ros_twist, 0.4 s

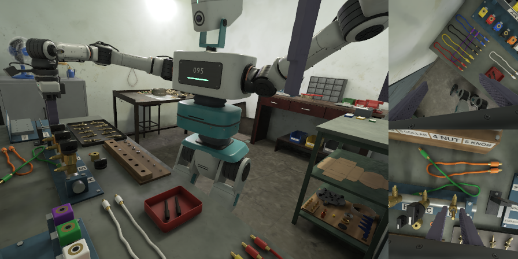R 555 -306 938, 0 0 -100, -22 -98 0, 30. L 464 464 1175, 0 0 -100, 59 -81 0, 128. Base. Camera 811 461 1195, -78 -54 -32, -59 81 8

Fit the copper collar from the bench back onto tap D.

right_twist: {linear: {x: -0.002, y: 0.001, z: 0.024}, angular: {x: 0.00, y: 0.00, z: 0.00}}
right_gripper: {position: 0.030}
left_twist: {linear: {x: 0.000, y: 0.000, z: 0.000}, angular: {x: 0.00, y: 0.00, z: 0.00}}
left_gripper: {position: 0.128}
cmd_vel: {linear: {x: 0.000, y: 0.000}, angular: {z: 0.000}}
